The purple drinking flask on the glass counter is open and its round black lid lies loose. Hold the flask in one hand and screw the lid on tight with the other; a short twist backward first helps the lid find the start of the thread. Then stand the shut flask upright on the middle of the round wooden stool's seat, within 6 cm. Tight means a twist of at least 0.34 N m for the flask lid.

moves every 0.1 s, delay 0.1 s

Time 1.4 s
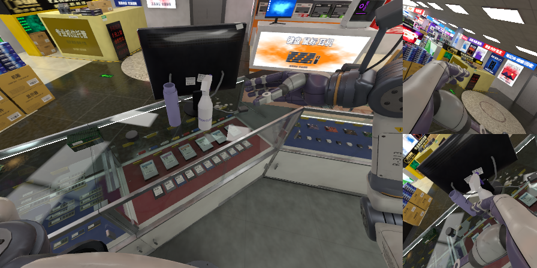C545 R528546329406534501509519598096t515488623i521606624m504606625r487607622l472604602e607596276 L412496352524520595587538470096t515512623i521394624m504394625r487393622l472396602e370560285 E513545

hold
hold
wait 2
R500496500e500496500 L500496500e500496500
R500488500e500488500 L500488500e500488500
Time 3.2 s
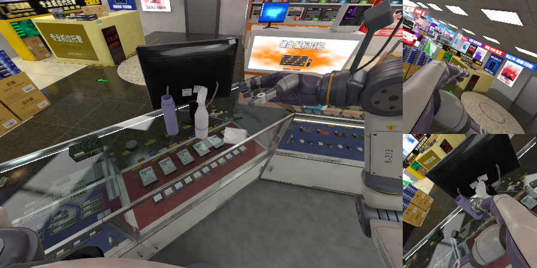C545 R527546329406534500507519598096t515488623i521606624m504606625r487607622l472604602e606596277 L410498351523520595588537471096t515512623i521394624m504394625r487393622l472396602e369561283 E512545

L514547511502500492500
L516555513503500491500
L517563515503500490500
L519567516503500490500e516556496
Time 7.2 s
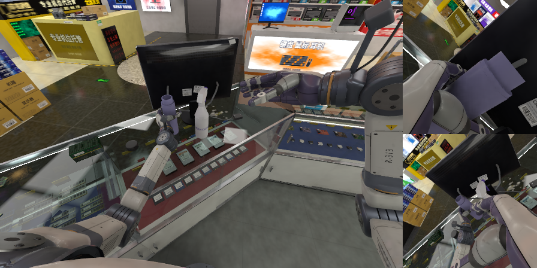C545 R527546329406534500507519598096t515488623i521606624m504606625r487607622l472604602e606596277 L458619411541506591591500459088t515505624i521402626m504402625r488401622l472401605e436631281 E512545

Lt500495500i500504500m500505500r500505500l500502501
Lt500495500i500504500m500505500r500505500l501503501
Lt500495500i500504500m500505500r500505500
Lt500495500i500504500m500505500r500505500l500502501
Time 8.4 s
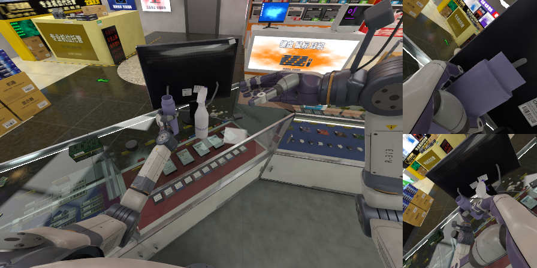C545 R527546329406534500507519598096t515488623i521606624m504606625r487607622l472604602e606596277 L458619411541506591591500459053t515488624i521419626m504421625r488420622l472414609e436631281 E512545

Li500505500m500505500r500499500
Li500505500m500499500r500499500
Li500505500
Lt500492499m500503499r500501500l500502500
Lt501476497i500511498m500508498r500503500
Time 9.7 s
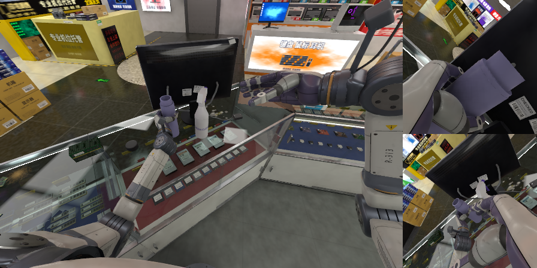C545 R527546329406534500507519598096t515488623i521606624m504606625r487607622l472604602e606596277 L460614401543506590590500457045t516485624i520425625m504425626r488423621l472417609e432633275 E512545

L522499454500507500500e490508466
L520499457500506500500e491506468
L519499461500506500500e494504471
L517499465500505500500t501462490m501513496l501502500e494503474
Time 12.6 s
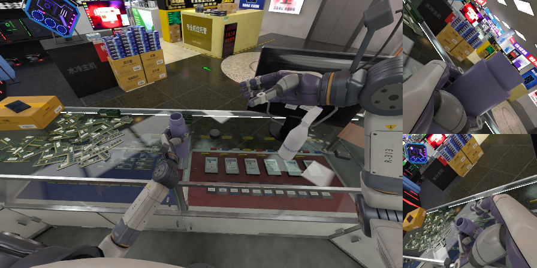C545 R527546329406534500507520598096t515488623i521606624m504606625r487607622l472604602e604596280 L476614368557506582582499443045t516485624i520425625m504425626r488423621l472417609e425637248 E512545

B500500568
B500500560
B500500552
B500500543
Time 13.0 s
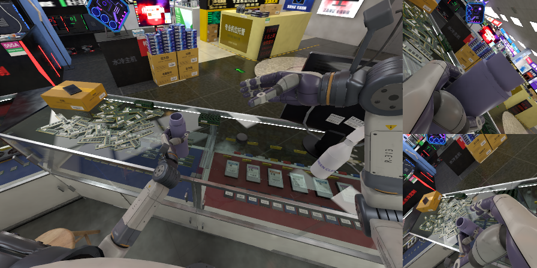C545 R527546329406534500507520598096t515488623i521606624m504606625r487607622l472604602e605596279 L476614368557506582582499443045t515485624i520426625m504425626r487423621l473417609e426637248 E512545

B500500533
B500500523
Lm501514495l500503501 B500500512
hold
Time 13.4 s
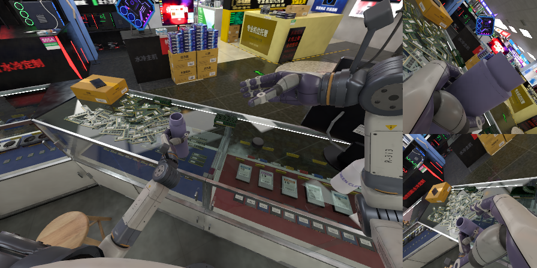C545 R527546329406534500507520598096t515488623i521606624m504606625r487607622l472604602e606596277 L476614368557506582582499443045t515485624i520426625m504425626r487423621l473417609e426637249 E512545

hold
Ll500502500
hold
hold
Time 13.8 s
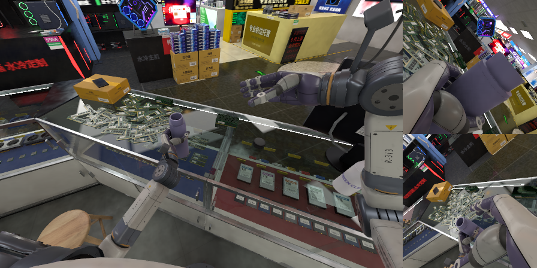C545 R527546330406534500507519598096t515488623i521606624m504606625r487607622l472604602e606596277 L476614368557506582582499443045t515485624i520426625m504425625r487423621l472417609e426637250 E512545

hold
Rr500498500
Ri501500500m501500500r500475500l501490505
Ri502500500m502500500r501445484l504460505
Ri502500500r502441459l507438483
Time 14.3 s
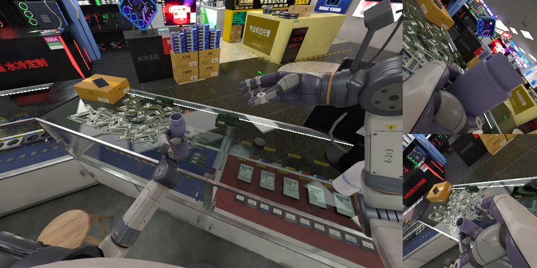C545 R527546329406534500507519598096t515488623i522605624m504606625r487591622l472598605e606596277 L476614368557506582582499443045t514485624i520426625m504425625r487423621l472417609e426637250 E512545

Rr502462446l506448457
Rr501487462l503476456
Rr501499484l500498473
Rl500500493
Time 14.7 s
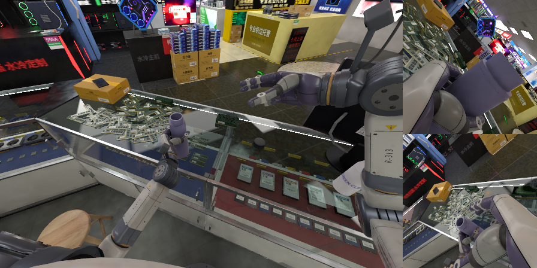C545 R527546329406534500507519598096t515488623i523606624m506606625r490540568l478538563e606596277 L476614368557506582582499443045t514485624i520426625m504425625r487423621l472417609e426637250 E512545

Rr500500499l501500498
R499499499499500502500r500500499l501500498
R496498498496499506500l501500498e501501498 Lt502462489i500522495
R492497496493497511500l500500499e502502496
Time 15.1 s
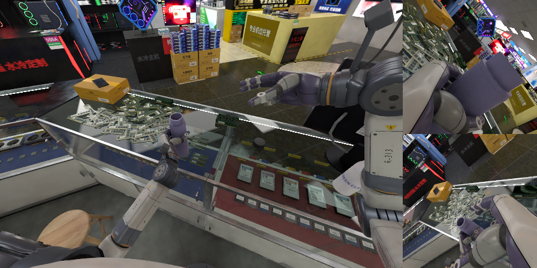C545 R526546329405531499506522597096t515488623i523606624m506606625r490540566l479539560e606596277 L476614368557506582582499443045t515485624i520426625m504425625r487423621l472417609e426637250 E512545

R489495495488495516500e502504495
R487492495483495522500l500501500e502506494
R487488495478494528500e503507492
R489485496473493534500e504508489
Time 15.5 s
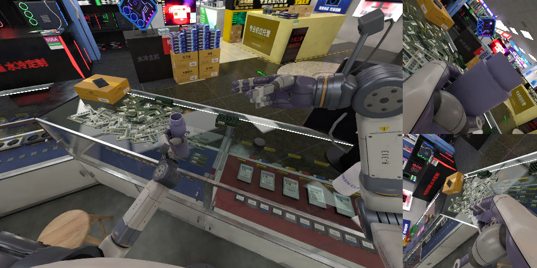C545 R521542327401501489490542590096t515488623i523606624m506606625r490540566l479539560e607598275 L476614368557506582582499443045t515485624i520426625m504425625r487423621l472417609e426637250 E512545

R495482499467493539500e504509487
R502482505460493542500e504510486
R510482513455492545500e504510486
R518486523449492549500e505510485
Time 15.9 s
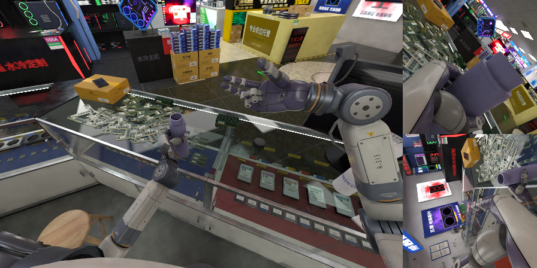C545 R521532329418443495451566557096t515488623i523606624m506606625r490540566l479539560e608601270 L476614368557506582582499443045t515485624i520426625m504425625r487423621l472417609e426637250 E512545

R527494533445492551500e505510483
R536505543442493553500e504510483
R543520551440493554500e504510482
R547538555440495554500e504510482
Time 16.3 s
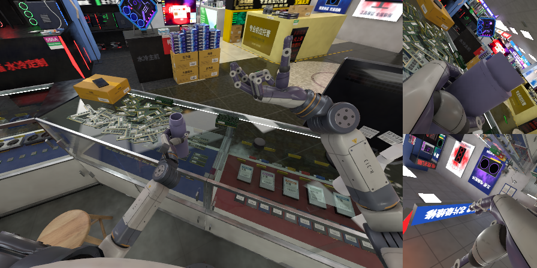C545 R536532347470419550407537504096t515488623i523606624m506606625r490540566l479539560e611605263 L476614368557506582582499443045t515485624i520426625m504425625r487423621l472417609e426637250 E512545

R548556554440497555500
R547571549441499555500
R543583541444502554500
R539590531448505550500
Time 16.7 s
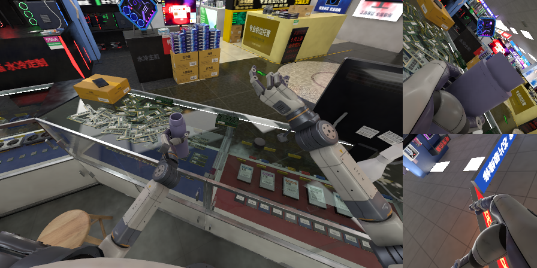C545 R556560369511477597407462502096t515488623i523606624m506606625r490540566l479539560e612608256 L476614368557506582582499443045t515485624i520426625m504425625r487423621l472417609e426637250 E512545

R533594519452508547500
R528590508457510542500e503504486
R521585499461511537500e503503488
R517572493467512531500e504501490
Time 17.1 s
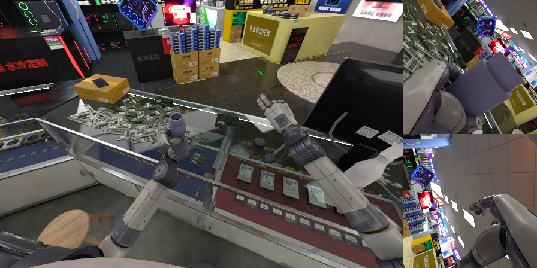C545 R568599374515547587445431547096t515488623i523606624m506606625r490540566l479539560e613610250 L476614368557506582582499443045t515485624i520426625m504425625r487423621l472417609e426637250 E512545

R512561489473511525500e502502492 Lt503462490
R509547489479509518500e502501493
R506533490485507512500e502500495
R503518494491504507500
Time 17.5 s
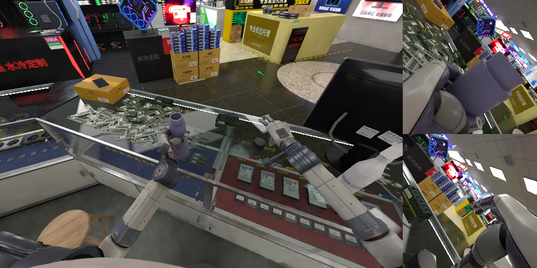C545 R572621369508575566472438573096t515488623i523606624m506606625r490540566l479539560e614611247 L476614368557506582582499443045t515485624i520426625m504425625r487423621l472417609e426637250 E512545

R501506497
hold
hold
hold
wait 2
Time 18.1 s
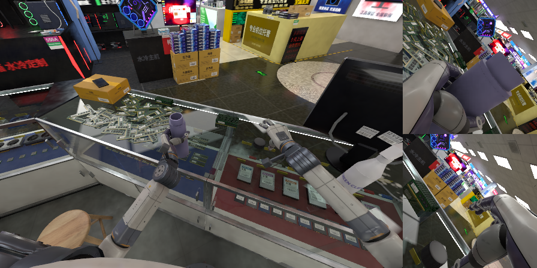C545 R572623369507577564474440575096t515488623i523606624m506606625r490540566l479539560e615610247 L476614368557506582582499443045t515485624i520426625m504425625r487423621l472417609e426637250 E512545

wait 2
R501502503497500501500t500506501i500492501m500493500
R502504506492500501500t500512501m500488500
R503507510488501501500t500508501i501493501m500488500
R503509512486501502500t500506500i501495500m500495500
R502511514484500503500t500504500i500498500
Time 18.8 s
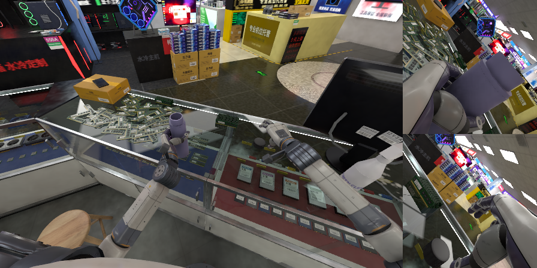C545 R573625371507584554475449582083t515498624i524597626m506594625r490540566l479539560e616605254 L476614368557506582582499443045t515485624i520426625m504425625r487423621l472417609e426637250 E512545

R503511514482500503500t500516501i499492501m500494500r500500498l500500498
R503511515481500502500t500505501i500498500m500497500r500500499l500500499
R503512515481500502500t500498500m501500500r500500501
R503513515482500502500r500500501l500500501
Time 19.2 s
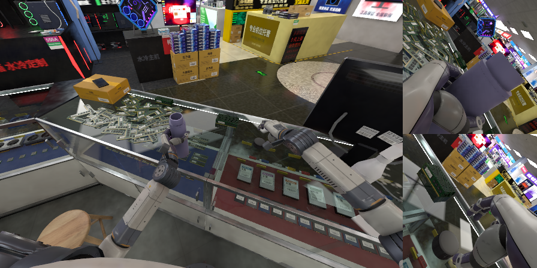C545 R574630376504595532477470592069t515507625i523591626m506591625r490540565l479539559e614598266 L476614368557506582582499443045t515485624i520426625m504425625r487423621l472417609e426637250 E512545

R503515514483500502500
R503517513484500502500
R502520511486500502500
R502523509489501501500
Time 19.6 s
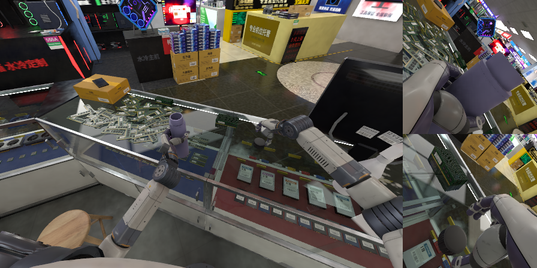C545 R575637381501600509477491597076t515501625i524592626m507593625r490540566l478539560e608594277 L476614368557506582582499443045t515485624i520426625m504425625r487423621l472417609e426637250 E512545

R501525506493501501500
R501524503
R501520501499500500500
R500512499
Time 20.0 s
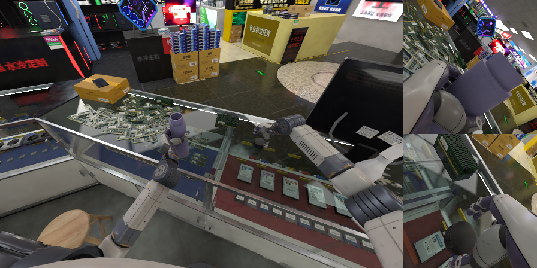C545 R576646383500600500478500598076t515501625i524592626m507593625r490540566l478539560e603595280 L476614368557506582582499443045t515485624i520426625m504425625r487423621l472417609e426637249 E512545

hold
hold
hold
Rt500504500i500496500m500495500
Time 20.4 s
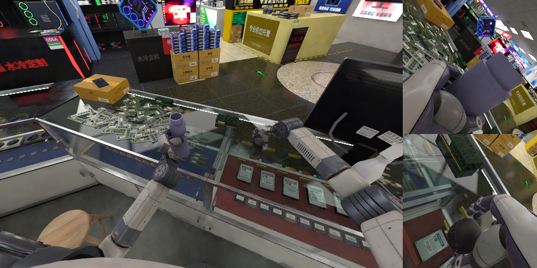C545 R575648383500600500478500598076t515501625i524592626m507593625r490540566l478539560e602596280 L476614368557506582582499443045t515485624i520426625m504425625r487423621l472417609e426637250 E512545

hold
Ri500496500m500495500
Rt500504500i500496500m500495500
Ri500496500m500495500
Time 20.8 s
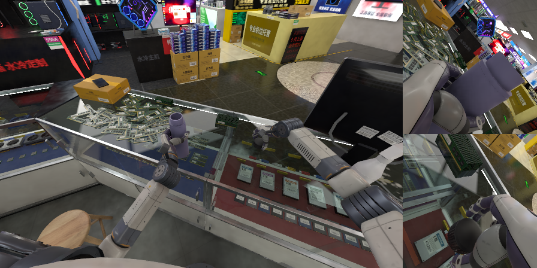C545 R575648383500600500478500598067t515506625i524588626m507587625r490540566l478539560e602596280 L476614368557506582582499443045t515485624i520426625m504425625r487423621l472417609e426637250 E512545

Rt500504500i500496500m500495500
Rt500504500i500496500m500495500
Ri500495500m500495500
Rt500504500i500495500m500495500
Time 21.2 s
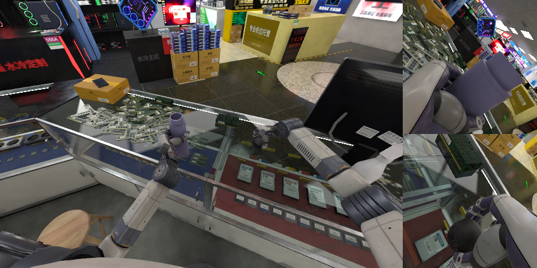C545 R575648383500600500478500598058t515510625i524583626m507582625r490540566l478539560e602596280 L476614368557506582582499443045t515485624i520426625m504425625r487423621l472417609e426637250 E512545

Rt500499500i500495500m499500500 Lt502462490i501521495m501515494l499502500
Ri500495500
Rt500501500i500499500m500498500
Rt500508499i500499499m500496499r500500499l501500499
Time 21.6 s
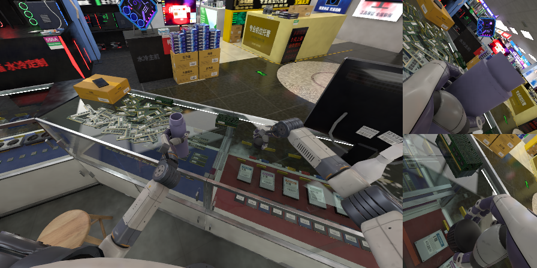C545 R576648383500600500478500598056t515508625i524578626m506581626r490540566l478539560e602596280 L476614368557506582582499443045t515485624i522426625m505425625r487423621l472417609e426637250 E512545

Rt501513499i499497499m500494499r500500497l501500497
Rt501513499i499495499
R500497500i499493500m500492499r500500497l501500497
R500494500t500512499r500500497l500500498
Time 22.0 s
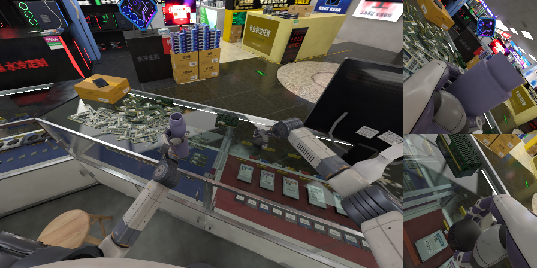C545 R575648383500600500478500598053t515511624i524579625m506579625r490540563l479539557e602596280 L476614368557506582582499443045t515485624i522426625m505425625r487423621l472417609e426637250 E512545

R501488500r500500497l500500498
R500485500r500500497l500500498
R500483500 Lm500515495l500503500
R500484499r500501497l500501498e506491501
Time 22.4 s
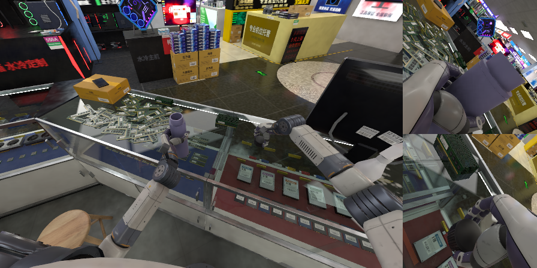C545 R575643383500600500478500598053t515511624i524578626m506579626r490540560l479540554e604594280 L476614368557506582582499443045t515485624i522426625m504425625r487423621l472417609e426637250 E512545

R501486499
R501489499
R500494500r499501499l500501498 Ll500504501
hold
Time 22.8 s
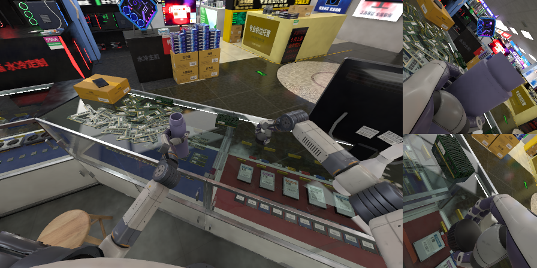C545 R576639383500600500478500598053t515511624i524578626m506579626r490541557l478541552e605592281 L476614368557506582582499443045t515485624i522426625m504425625r487423621l473417609e426637250 E512545

hold
Rr500501499l500501499 Ll500502500
hold
R500493499500497500500
R500482499500493500500
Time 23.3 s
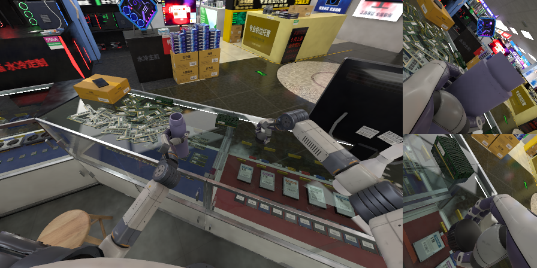C545 R576638383500600500477500597053t515511624i524578626m506579626r490542556l478542551e605591281 L476614368557506582582499443045t515485624i522426625m504425625r487423621l473417609e426637250 E512545

R498469498500488500500
R494461496500483500500
R490457493500478500500
R487458489500475500500
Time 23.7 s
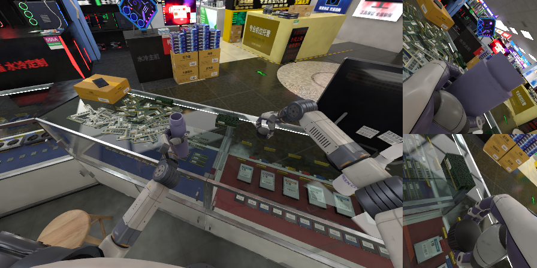C545 R573624382500600500457500590053t515511624i524578626m506578626r490542556l478542551e607586282 L476614368557506582582499443045t515485624i522426625m504425625r487423621l473417609e426637250 E512545

R483460487500473500500 L504500498500501500500
R480464486500472500500 L511500495500503500500
R478467485499472501500 L518500491500505500500
R478469484499472501500 L523500488500506501500
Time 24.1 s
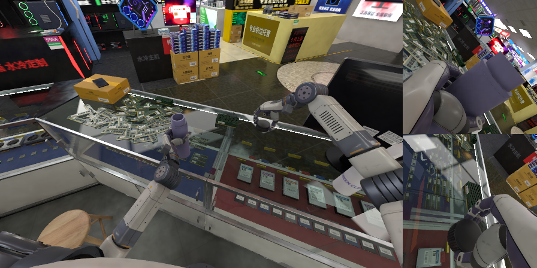C545 R567611377500600501430500571053t515511624i524578626m506578626r490542556l478542551e607581285 L479614367559506580581499441045t515485624i522426625m504425625r487423621l473417609e427637249 E512545

R477471483499472500500 L527500486500507501500e502500499
R476473483500473500500 L532500485500508501500e502500500
R475473482500472500500 L535500484500509500500e503501501
R475474482499472500500 L536500483500510500500
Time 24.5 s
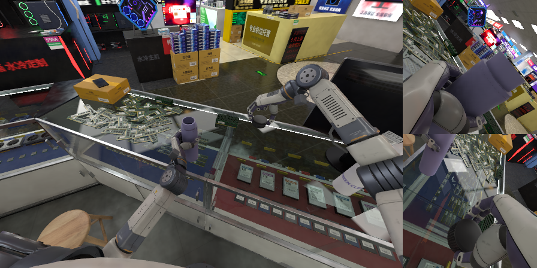C545 R557598369500600501406500535053t515511624i524578626m506578626r490542556l478542551e603575290 L493615361568506573573500432045t515485624i522426625m504425625r487423621l473417609e429638248 E512545

R476474483499473500500 L535500483500510501500
R476475483499473500500 L535500483500510501500
R475476482499472500500 L534501484500509501500e505500503
R474478481499472500500 L531501486500509501500e504500504
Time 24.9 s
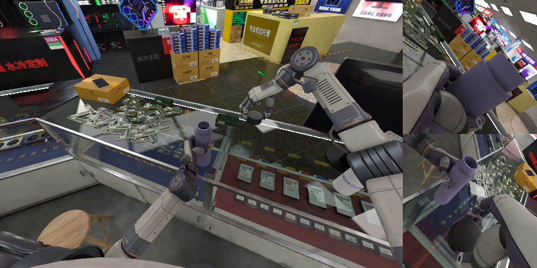C545 R547588362500600500400500497053t515511624i524578626m506578626r490542556l478542551e596569296 L507615354577507563564501423045t515485624i522426625m504425625r487423621l473417609e431638248 E512545

R474480482500473500500e481484513 L527500487500508501500e504500505
R474482482500473500500e483481511 L525500488500507500500e504501504
R474483481500472500500e484476510 L523500489500506500500e504501504
R473487480499472500500e484475509 L520500490500505500500e504500504
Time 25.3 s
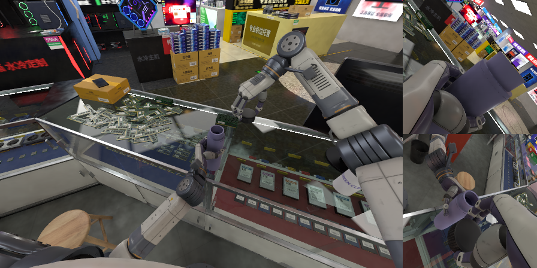C545 R537580355500600501409500459053t515511624i524578626m506578626r490542556l478542551e589562300 L518615349583507556556501417045t515485624i522426625m504425625r487423621l473417609e434638250 E512545

R474492481499473500500e483477509 L517500491500505501500
R473496481499474500500e484480507 L514500493500504501500
R475500482500475500500e485481505 L510500495500503500500
R478503484500477500500e485483505 L505499498500502500500
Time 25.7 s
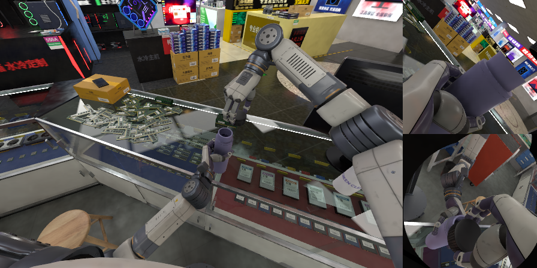C545 R526578347500600500429500429053t515511624i524578626m506578626r490542556l478542551e583553303 L524616346586507551551502414045t515485624i522426625m504425625r487423621l473417609e435639251 E512545

R482506487500480500500e486486504
R486507490499483501500e488487503
R491509493499485501500e489492503
R496512497500488500500e491497502
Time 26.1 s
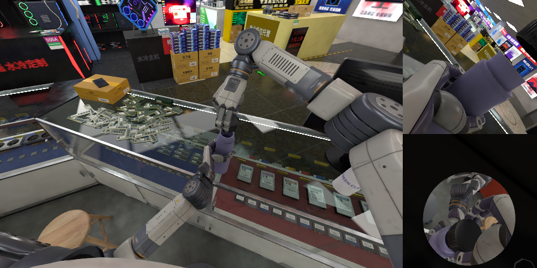C545 R521581343500600500449499414053t515511624i524578626m506578626r490542556l478542551e578548305 L524616346586507550550502414045t515485624i522426625m504425625r487423621l473417609e435639251 E512545

R498510499500492500500e493499502
R500505500 Lt503462490i498521496l500503500
hold
hold
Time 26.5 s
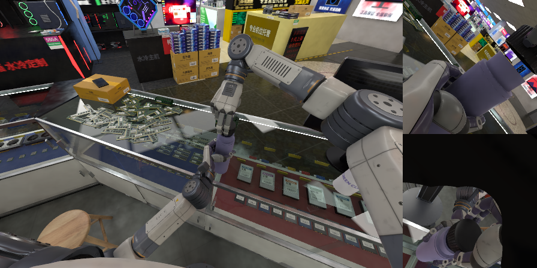C545 R520584343500600499455499410053t515511624i524578626m506578626r490542556l478542551e576548305 L524616346586507550550502414045t516485624i520425625m504425625r487423621l472418608e434638252 E512545

L500499499i500521495l501504500
hold
hold
hold
R500500500
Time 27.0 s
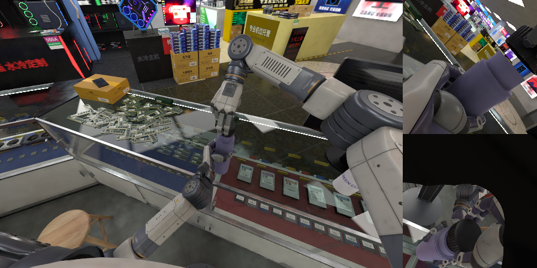C545 R520584343500600500455499411053t515511624i524578626m506578626r490542556l478542551e576548305 L524615346586507550550502414045t516486624i520426625m504426625r487423621l473418608e434638251 E512545

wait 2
R501502501499499501500
R503504502498499502500e500499500
R503504502498500502500
hold
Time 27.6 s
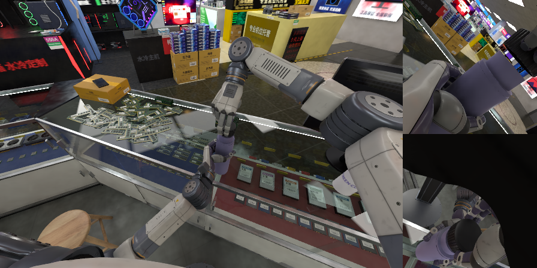C545 R521586343498600498456497410053t515511624i524578626m506578626r490542556l478542551e576549305 L524616346586507550550502414045t516486624i520426625m504426625r487423621l473418608e435639251 E512545

R501503499500498500500 Lt501462490
R500504499500495500500e496497501
R499507500500491500500e491498502
R499508500500488500500e488496503
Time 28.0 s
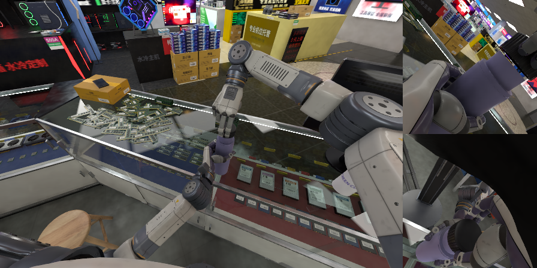C545 R521587343498600497460496409053t515511624i524578626m506578626r490542556l478542551e575549305 L524616346586507550550502414045t516486624i520426625m504426625r487423621l473418608e434638251 E512545

R499510500500484500500e485495503
R500509500500481500500e484493502
R500508499500481500500e483489502
R500506499500482500500e483484501
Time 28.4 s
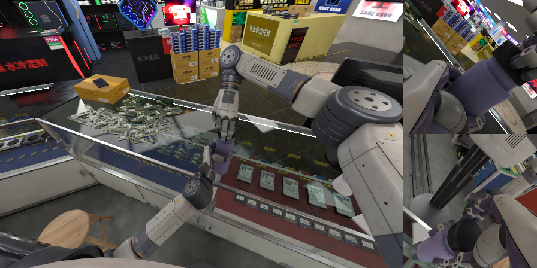C545 R521591343498600496485496401053t515511624i524578626m506578626r490542556l478542551e568545306 L524616346586507550550502414045t516486624i520426625m504426625r487423621l473418608e434639251 E512545

R500505500501485500500e485484501
R499503500501489500500e489488500
R500502500500493500500
R500502500500495500500 Lt500462490r501505499
